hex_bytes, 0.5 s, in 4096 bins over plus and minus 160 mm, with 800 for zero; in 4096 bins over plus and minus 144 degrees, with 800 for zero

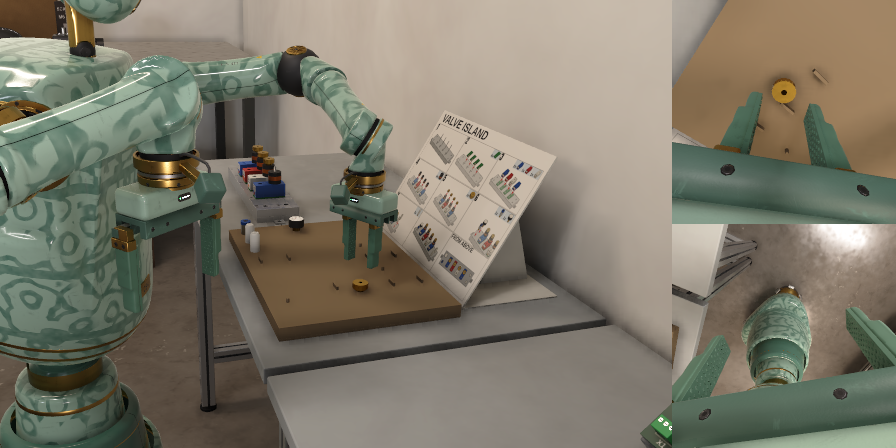R -177 339 728, 0 100 0, -55 0 -83, 110. L 56 456 1100, 0 100 0, -74 0 67, 41. Base. Camera 520, 1 34 94, 100 -3 0

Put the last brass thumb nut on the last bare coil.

8008008008008008000007FC80287D800800800A03800800800
